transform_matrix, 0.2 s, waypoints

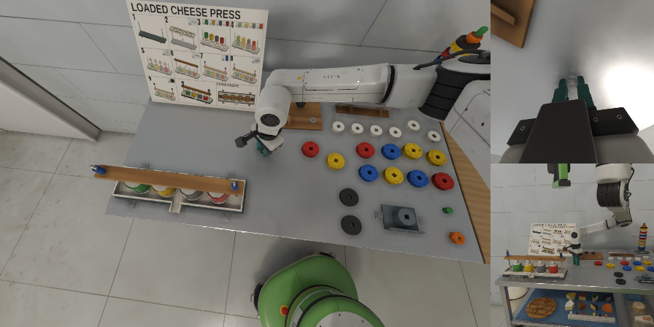R 717 2 12, 0 0 -100, -97 -24 0, 22. Base. Head -24 69. Camera 493 172 583, 33 -15 -93, -41 -91 0
matrix: 0.243 -0.970 0.000 0.717 -0.970 -0.243 0.000 0.002 0.000 0.000 -1.000 0.012; gripper: 0.022
base: 0.000 0.000 0.000
head: -0.419 1.200

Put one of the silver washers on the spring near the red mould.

matrix: 0.243 -0.970 0.000 0.716 -0.970 -0.243 -0.001 0.001 0.001 0.000 -1.000 0.015; gripper: 0.016
